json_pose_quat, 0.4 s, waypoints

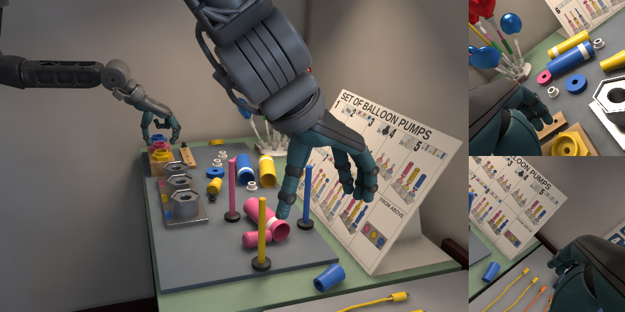R 514 -487 1026, 0 1 -100, 97 25 0, 96, tips 15 -12 123, 21 106 124, 4 106 125, -13 107 122. L 374 230 868, 0 0 -100, -100 3 0, 51, tips 15 -14 124, 24 -80 125, 6 -80 125, -10 -40 66. Base. Camera 282 -913 1285, 25 89 -38, 96 -27 -1
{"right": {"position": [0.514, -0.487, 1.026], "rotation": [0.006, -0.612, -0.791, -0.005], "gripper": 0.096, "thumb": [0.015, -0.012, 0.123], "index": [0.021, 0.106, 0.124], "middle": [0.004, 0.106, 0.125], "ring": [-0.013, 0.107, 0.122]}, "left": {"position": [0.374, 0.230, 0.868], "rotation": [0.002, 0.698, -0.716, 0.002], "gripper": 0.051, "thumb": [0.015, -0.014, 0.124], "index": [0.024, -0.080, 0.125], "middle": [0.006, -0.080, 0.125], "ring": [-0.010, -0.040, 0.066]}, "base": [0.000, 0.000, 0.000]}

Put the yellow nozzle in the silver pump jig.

{"right": {"rotation": [0.004, -0.610, -0.793, -0.001]}, "left": {"position": [0.372, 0.222, 0.844], "rotation": [0.003, 0.701, -0.713, 0.002], "gripper": 0.049, "index": [0.024, -0.078, 0.125], "middle": [0.006, -0.079, 0.125]}}
